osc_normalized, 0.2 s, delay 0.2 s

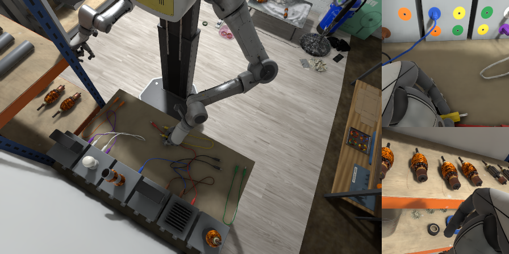R 327 -329 847, 12 17 -98, 82 -57 0, 13, tips 16 30 122, 18 72 124, 7 47 80, -11 44 71. L 471 273 805, 0 -55 -84, -97 -19 13, 0, tips 18 -40 122, 20 -62 124, 7 -48 72, -11 -44 64. Base. Camera 739 484 1720, -38 -13 -92, -49 87 8

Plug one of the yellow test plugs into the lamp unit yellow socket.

[0.000, 0.000, 0.000, 0.000, 0.000, 0.000, 0.74, 0.000, 0.000, 0.000, 0.000, 0.000, 0.000, 0.000, 0.000, 0.000, 0.000, 0.000, 0.000, -0.004, 0.032, 0.083, 0.004, -0.025, -0.001, 1.00, 0.000, -0.013, -0.006, 0.004, 0.012, -0.012, 0.000, -0.006, -0.012, 0.000, 0.000, 0.000, 0.000, 0.000, 0.000]
